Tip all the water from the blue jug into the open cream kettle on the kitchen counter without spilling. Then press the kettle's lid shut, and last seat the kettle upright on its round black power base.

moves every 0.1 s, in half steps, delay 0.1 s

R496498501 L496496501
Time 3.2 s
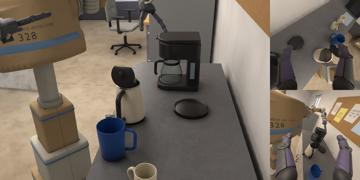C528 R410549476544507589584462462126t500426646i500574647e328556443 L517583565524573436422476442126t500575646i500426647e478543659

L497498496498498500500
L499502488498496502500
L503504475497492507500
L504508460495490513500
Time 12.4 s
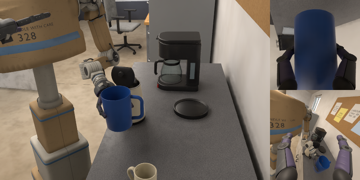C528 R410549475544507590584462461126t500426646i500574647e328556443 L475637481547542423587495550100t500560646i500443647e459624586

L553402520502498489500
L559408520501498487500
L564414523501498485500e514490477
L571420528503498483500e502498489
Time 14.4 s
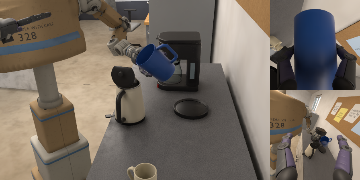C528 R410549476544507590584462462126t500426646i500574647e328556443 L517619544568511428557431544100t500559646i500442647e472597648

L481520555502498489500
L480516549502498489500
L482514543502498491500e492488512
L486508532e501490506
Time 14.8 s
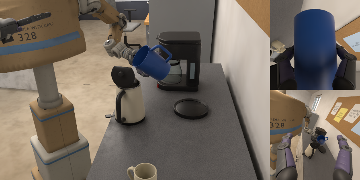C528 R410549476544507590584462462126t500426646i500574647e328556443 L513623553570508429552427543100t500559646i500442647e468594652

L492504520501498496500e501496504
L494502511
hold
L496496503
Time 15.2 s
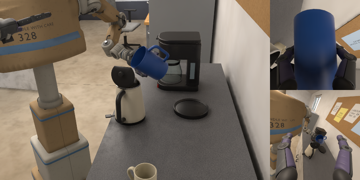C528 R410549476544507590584462462126t500426646i500574647e328556443 L511625558571506429550425543100t500559646i500442647e468593653

hold
hold
hold
hold
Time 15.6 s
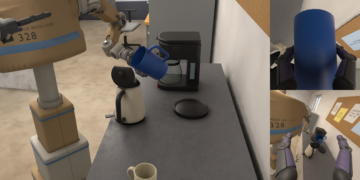C528 R410549476544507590584462462126t500426646i500574647e328556443 L511625558571506430550425543100t500559646i500442647e468593653

L496496499
hold
hold
hold
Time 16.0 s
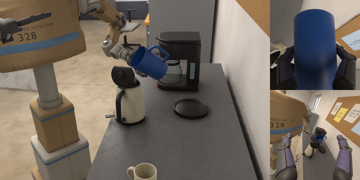C528 R410549476544507590584462462126t500426646i500574647e328556443 L511625558571506430550425543100t500559646i500442647e468593653

L496496503501500496500
L496494501502500491500
L496490501505500485500
L496488501506500478500
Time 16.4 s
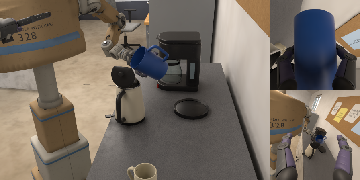C528 R410549476544507590584462462126t500426646i500574647e328556443 L511625558571505430548423542100t500559646i500442647e467593653

L496488501506500472500
L494486499506502470500
L494486499506502472500
L494486501505500476500t500468499i500549493
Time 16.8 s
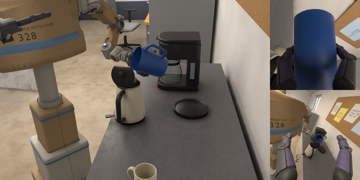C528 R410549476544507590584462462126t500426646i500574647e328556443 L511622558570494429531413538100t500559646i500442647e465596652

L494486501506500478500
L494488499504500481500
L494488499503500483500
L492490500503500485500
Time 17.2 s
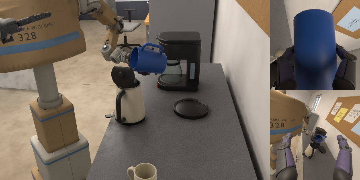C528 R410549476544507590584462462126t500426646i500574647e328556443 L510620558569487429519408535100t500558646i500442647e464598652

L492490500503500485500
L494490499503500485500
L494490501503500487500
L492488500503500487500
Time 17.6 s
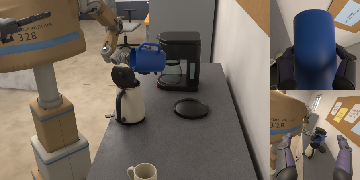C528 R410549476544507590584462462126t500426646i500574647e328556443 L509618558567481429507406532100t500558646i500442647e463599651

L492490500503500487500
L492490500503500485500
L492490500503500485500
L492488500503500485500
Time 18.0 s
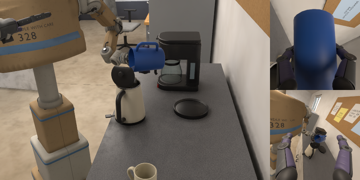C528 R410549476544507590584462462126t500426646i500574647e328556443 L507617557565476428498405530100t500558646i500442647e462600650

L492488500503500485500
L492488500505500485500
L490488500505500485500
L487486499505500483500
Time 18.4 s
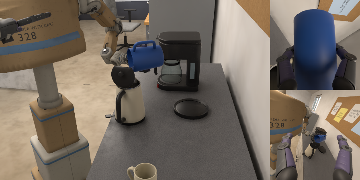C528 R410549476544507590584462462126t500426646i500574647e328556443 L506615557563472427489404527100t500558646i500442647e463600650

L487484499504500479500
L487484497504500479500
L487488499504500481500
L487488499505500483500
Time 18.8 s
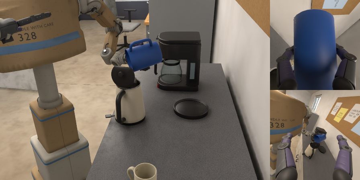C528 R410549476544507590584462462126t500426646i500574647e328556443 L504612556558465426474406523100t500558646i500442647e463601649

L490490500503500487500
L492492500502502491500
hold
L498496500500500498500
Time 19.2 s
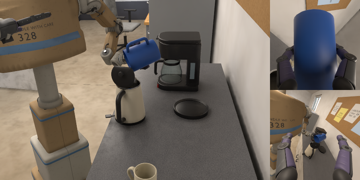C528 R410549476544507590584462462126t500426646i500574647e328556443 L502611556555462425466408521100t500559646i500442647e463600649

hold
hold
hold
hold
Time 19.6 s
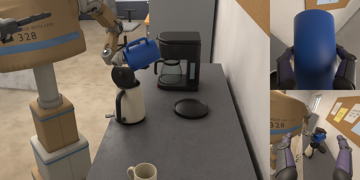C528 R410549476544507590584462462126t500426646i500574647e328556443 L502611556555462425465409521100t500559646i500442647e463601649

hold
hold
hold
hold
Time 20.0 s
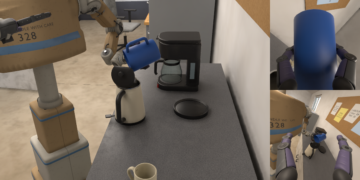C528 R410549476544507590584462462126t500426646i500574647e328556443 L502611556555462425466409521100t500559646i500442647e463601649

hold
hold
hold
hold
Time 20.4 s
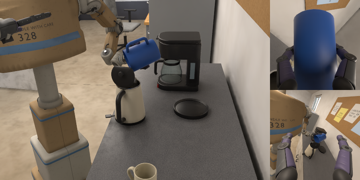C528 R410549476544507590584462462126t500426646i500574647e328556443 L502611556555462425466409521100t500559646i500442647e463601649

hold
hold
hold
hold
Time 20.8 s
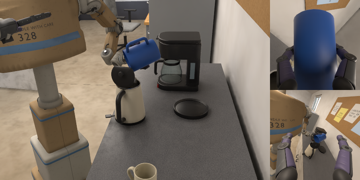C528 R410549476544507590584462462126t500426646i500574647e328556443 L502611556555462425466409521100t500559646i500442647e463601649

hold
hold
hold
hold
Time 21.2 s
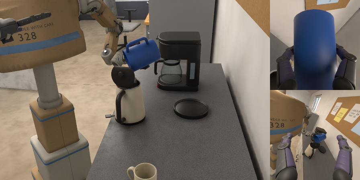C528 R410549476544507590584462462126t500426646i500574647e328556443 L502611556555462425466409521100t500559646i500442647e463601649

hold
L498500502499500504500
L503502504498500509500
L507506505495500517500
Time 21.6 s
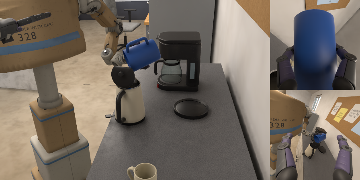C528 R410549476544507590584462462126t500426646i500574647e328556443 L502611556555463426467408522100t500558646i500442647e463601649

L511510504495500524500
L513514505492500530500
L517516505491500535500
L524510497493500534500
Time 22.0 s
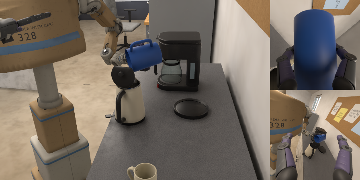C528 R410549476544507590584462462126t500426646i500574647e328556443 L505614556561469427482405526100t500559646i500442647e462600650

L532504485495500534500
L542494465497500533500
L551482449497500533500
L551470432499502535500
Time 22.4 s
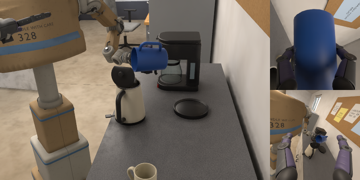C528 R410549476544507589584462461126t500426646i500574647e328556443 L512616553567481428506405530100t500558646i500442647e466600649

L546462419501502535500
L534456409501502535500e558510445
L520454408499502535500
L505454405499504535500
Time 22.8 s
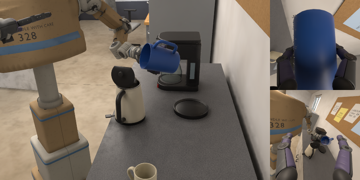C528 R410549476544507590584462462126t500426646i500574647e328556443 L523610536569498427530410531100t500559646i500442647e477601641

L492454402500504537500
L478460403498502537500
L465464401497502535500
L453472404495502536500
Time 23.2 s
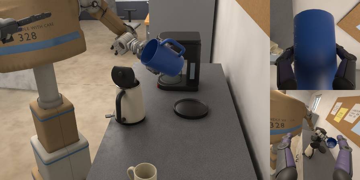C528 R410549476544507590584462462126t500426646i500574647e328556443 L523603516566514426553421532100t500559646i500442647e483608623

L444482410495502536500
L435496414495502536500
L428508421494502532500
L422524430492500532500
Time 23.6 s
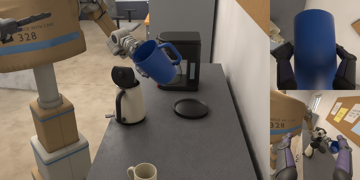C528 R410549476544507590584462462126t500426646i500574647e328556443 L512600496560529425571439534100t500559646i500442647e478617596

L422536439492498532500
L426550450494496530500
L430560459493496526500
L432572469493496524500
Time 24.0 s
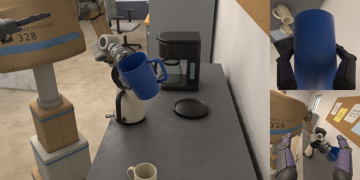C528 R410549475544507590584462462126t500426646i500574647e328557443 L495610481553538424584460538100t500559646i500442647e463621577

L436578477493496524500
L439584484492496522500
L443590490492496520500
L448594497492496518500
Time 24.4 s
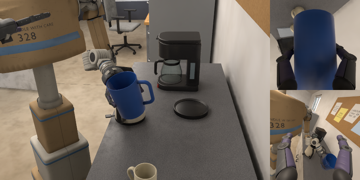C528 R410549475544507590584462462126t500426646i500574647e328557443 L483625476549542424587475542100t500559646i500442647e454624579

L453596500492496518500
L458596505491496516500
L461598508493496514500
L466596511493496514500
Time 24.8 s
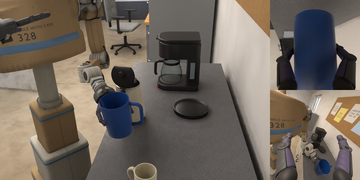C528 R410549475544507590584462462126t500426646i500574647e328556443 L472648474546544423588490547100t500559646i500442647e444626585

L470592512494498511500
L478580511496498509500
L486564509497498507500
L491548508
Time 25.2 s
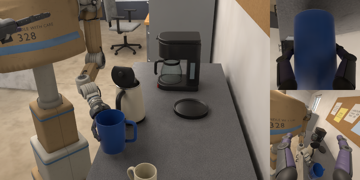C528 R410549475544507590584462462126t500426646i500574647e328556443 L467665475545544422587498549100t500559646i500442647e440627586

L497534505498500502500
L501518504
L501510504
hold
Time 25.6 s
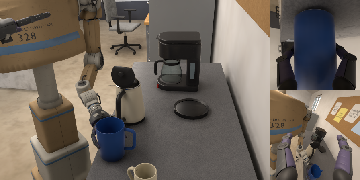C528 R410549475544507590584462461126t500426646i500574647e328556443 L465673476545544422587500550100t500559646i500442647e439627584

hold
hold
Lt500478500i500535499
Lt500490502i500522502
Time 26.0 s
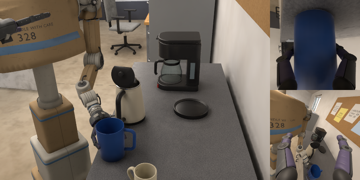C528 R410549475544507590584462461126t500426646i500574647e328556443 L465674476545544422587500550100t500559646i500442647e439626584

Lt500517497i500489499
Lt500535487i500465488
Lt500536484i500458482
Lt500526485i500466483
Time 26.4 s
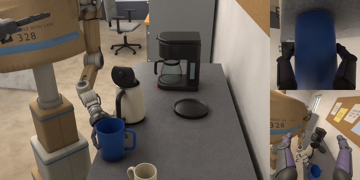C528 R410549475544507590584462461126t500426646i500574647e328556443 L465674476545544422587500550124t500573644i500433646e439626584

Li500482489
Lt500505495i500493495
Lt500503497
L500498502
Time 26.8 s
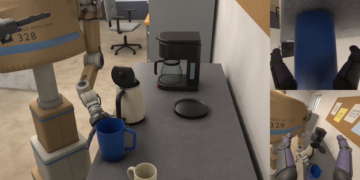C528 R410549475544507590584462461126t500426646i500574647e328556443 L465674476545544422587500550126t500600628i500398629e439626584

L501492504t500489509i500513508
L498480509
L495462513500502500500t500489509i500512508
L490442519500504498500t500495504i500503501
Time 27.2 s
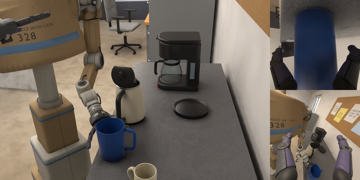C528 R410549475544507590584462461126t500426646i500574647e328556443 L465673476545544422587500550126t500593634i500407635e439627585

L488420521499510496500t500499500i500503502
L488404523498516492500t500496502i500508505
L492396522498524490500t500499500i500501500
L494394520499530488500t500496502i500505502
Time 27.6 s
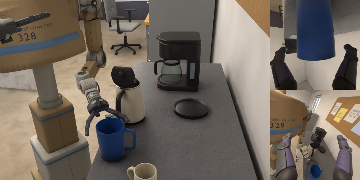C528 R410549475544507590584462461126t500426646i500574647e328556443 L462655481539542418591497542126t500587637i500414639e445628595

L497392517499534488500t500501500i500498499
L501390514499536488500
L507392513501536487500
L513396512503534487500
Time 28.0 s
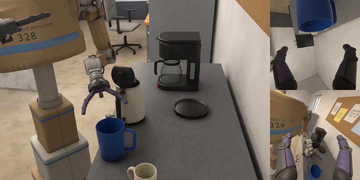C528 R410549475544507590584462461126t500426646i500574647e328556443 L461635483524540412597490522126t500587638i500414639e456626600

L519402512503532487500e660420483
L530420514508530490500e677382469
L541434518512526491500e658362463
L560450524517524494500e622364477
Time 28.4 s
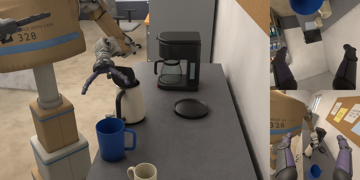C528 R410549476544507589584462461126t500426646i500574647e328556443 L464615485507541409598480499126t500588638i500413639e486611597

L578462531524526497500e589376498
L588482539529524500500
L591500546529520500500
L589516555527520502500
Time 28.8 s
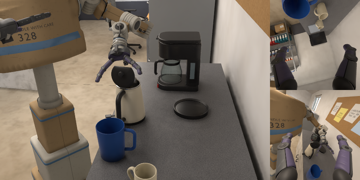C528 R410549476544507589584462461126t500426646i500574647e328557443 L481608492493556417595479478126t500588638i500413639e506584600

L581526563525520503500
L565530564523520501500
L550526561520520500500
L533518548514516499500e507474513
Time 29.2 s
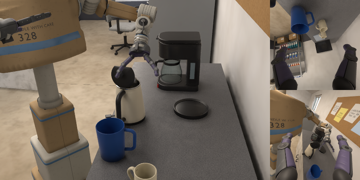C528 R410549476544507589584462461126t500426646i500574647e328557443 L497615505481568430591485461126t500588638i500413639e509577608

L520510535510510498500
L508504521506506499500
hold
hold
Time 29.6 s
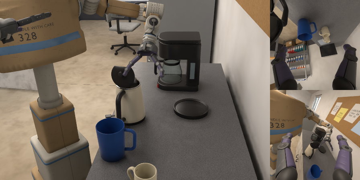C528 R410549476544507589584462462126t500426646i500574647e328557443 L501617511477573435588487454126t500588638i500413639e509574610

hold
L502500512
L507502525
L516504546498498500500
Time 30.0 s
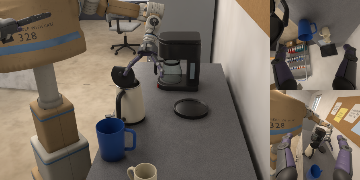C528 R410549476544507590584462462126t500426646i500574647e328557443 L501618512477573436588488454126t500588638i500413639e509574610

L521506561496494501500
L525510572492488502500
L526516574490482502500
L525522572488480502500
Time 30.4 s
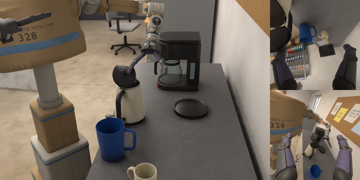C528 R410549476544507590584462462126t500426646i500574647e328557443 L506620523479571433590487458126t500588638i500413639e506568624

L522530567488480502500
L519538563486478503500
L516542558484476501500
L515542550486478501500
